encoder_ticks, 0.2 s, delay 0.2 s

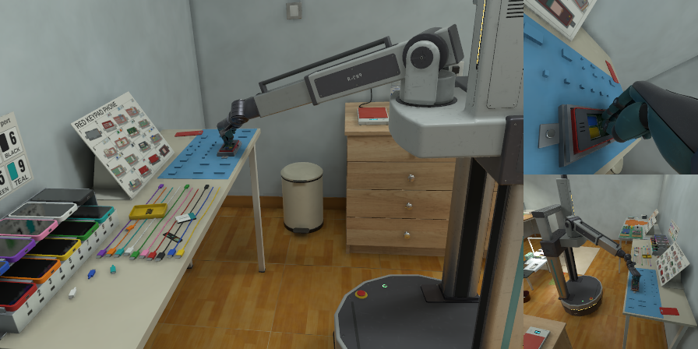R joints 26 71 194 -53 -35 50, 704 -421 818, -3 -37 -93, 70 -67 25, 0, tips 15 42 122, 24 54 121, 6 54 123, -8 29 69, -18 31 61. Torso joints 701. Base. Camera 375 1240 1405, 11 -91 -40, -99 -9 -7
2345,2855,194,1440,1651,2614,0,15,42,122,24,54,121,6,54,123,-8,29,69,-18,31,61,701,0,0,2048

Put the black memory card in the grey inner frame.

2345,2855,194,1440,1651,2614,11,15,35,122,23,61,123,6,62,123,-8,30,73,-17,31,66,701,0,0,2048
